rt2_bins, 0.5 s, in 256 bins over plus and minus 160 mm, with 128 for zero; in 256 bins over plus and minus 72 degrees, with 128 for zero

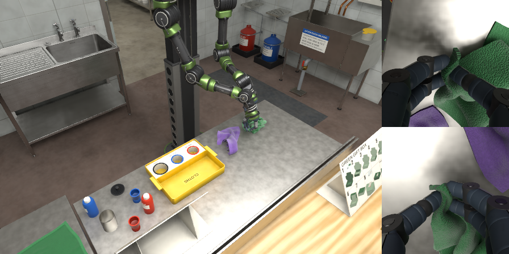R 587 20 65, -5 -1 -100, -98 -20 5, 2, tips 0 -10 146, 12 9 147, -12 10 147. L 466 145 65, 2 1 -100, 95 30 2, 0, tips 0 12 145, 12 -3 147, -12 -4 146. Base. Camera 1427 -1040 1216, -62 44 -65, 60 80 -3

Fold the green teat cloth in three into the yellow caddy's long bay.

0 132 115 206 128 128 97 255 128 128 128 128 128 128 128 128 128 143 125 207 128 128 129 255 128 128 128 128 128 128 128 128 128 128 128 128
